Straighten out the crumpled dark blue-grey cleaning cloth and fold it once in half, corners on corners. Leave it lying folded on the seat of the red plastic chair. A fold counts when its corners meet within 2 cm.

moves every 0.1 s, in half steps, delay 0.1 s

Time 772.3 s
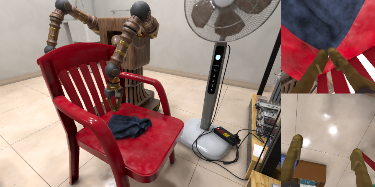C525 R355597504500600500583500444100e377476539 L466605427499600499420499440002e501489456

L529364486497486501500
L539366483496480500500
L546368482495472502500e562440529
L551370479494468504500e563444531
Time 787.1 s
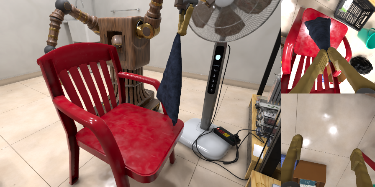C525 R355598504500600500583500444100e377476539 L538512411485596477515479403001e533439498

hold
hold
hold
hold
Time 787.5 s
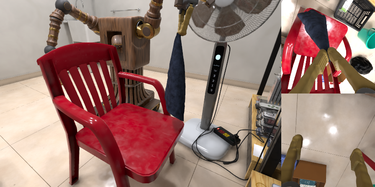C525 R355598504500600500583500444100e377476539 L538512411485596477515479403001e533439498

hold
hold
hold
hold
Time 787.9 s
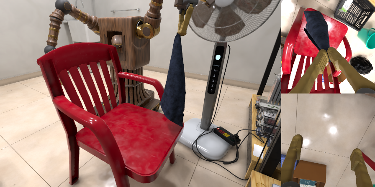C525 R355598504500600500583500444100e377476539 L538512411485596477515479403001e533439498

hold
hold
hold
hold
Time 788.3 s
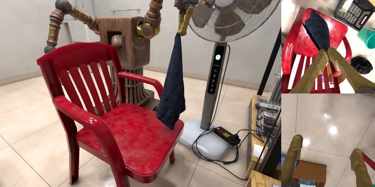C525 R355598504500600500583500444100e377476539 L538512411485596477515479403001e533439498

hold
hold
hold
hold
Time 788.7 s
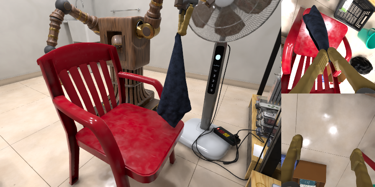C525 R355598504500600500583500444100e377476539 L538512411485596477515479403001e533439498

hold
hold
hold
hold
